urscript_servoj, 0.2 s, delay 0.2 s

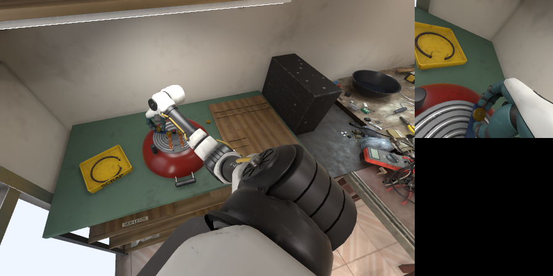R joints 27 22 83 34 -76 -23, 563 -344 133, 0 -1 -100, 93 36 -1, 28, tips 15 25 124, 23 68 125, 6 68 125, -10 40 65, -22 39 59. Torso joints 455. Base. Head -51 51. Camera 39 -64 732, 40 -49 -78, -78 -63 0
servoj([0.4655, 0.3809, 1.4485, 0.5992, -1.3268, -0.4040])
rq_move(181)
set_thumb([0.015, 0.025, 0.124])
set_index([0.023, 0.068, 0.125])
set_middle([0.006, 0.068, 0.125])
set_ring([-0.010, 0.040, 0.065])
set_little([-0.022, 0.039, 0.059])
set_torso([0.455])
set_base([0.000, 0.000, 0.0000])
set_head([-0.8902, 0.8883])

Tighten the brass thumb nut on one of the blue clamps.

servoj([0.7570, 0.4099, 0.9920, 0.9219, -1.5977, -1.2574])
rq_move(182)
set_thumb([0.015, 0.026, 0.124])
set_middle([0.006, 0.067, 0.125])
set_ring([-0.010, 0.040, 0.066])
set_little([-0.022, 0.039, 0.060])
set_base([0.000, 0.000, -0.0001])
